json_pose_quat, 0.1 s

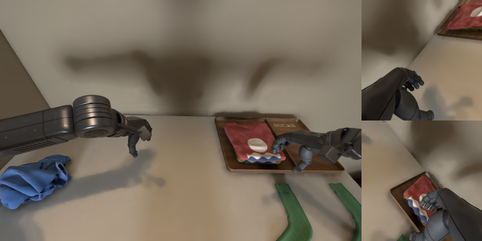R 414 -302 943, 1 -1 -100, 94 33 1, 60, tips 15 9 124, 21 84 126, 4 85 125, -12 85 122, -28 87 109. L 459 158 943, 0 0 -100, -94 34 0, 60, tips 15 -10 125, 21 -84 125, 4 -84 125, -12 -85 122, -27 -87 109. Base. Head 0 36. Camera 124 40 1341, 76 -2 -65, 0 -100 3
{"right": {"position": [0.414, -0.302, 0.943], "rotation": [0.005, 0.578, 0.816, 0.000], "gripper": 0.060, "thumb": [0.015, 0.009, 0.124], "index": [0.021, 0.084, 0.126], "middle": [0.004, 0.085, 0.125], "ring": [-0.012, 0.085, 0.122], "little": [-0.028, 0.087, 0.109]}, "left": {"position": [0.459, 0.158, 0.943], "rotation": [0.001, -0.573, 0.820, 0.000], "gripper": 0.060, "thumb": [0.015, -0.010, 0.125], "index": [0.021, -0.084, 0.125], "middle": [0.004, -0.084, 0.125], "ring": [-0.012, -0.085, 0.122], "little": [-0.027, -0.087, 0.109]}, "base": [0.000, 0.000, 0.000], "head": [-0.002, 0.621]}

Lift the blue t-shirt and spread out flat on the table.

{"right": {"rotation": [0.005, 0.579, 0.815, 0.001], "ring": [-0.013, 0.085, 0.122]}, "left": {"position": [0.458, 0.158, 0.943], "rotation": [0.001, -0.572, 0.820, 0.000], "thumb": [0.015, -0.009, 0.125], "index": [0.021, -0.085, 0.125], "ring": [-0.012, -0.086, 0.122], "little": [-0.028, -0.088, 0.109]}, "base": [-0.007, 0.050, -0.005]}
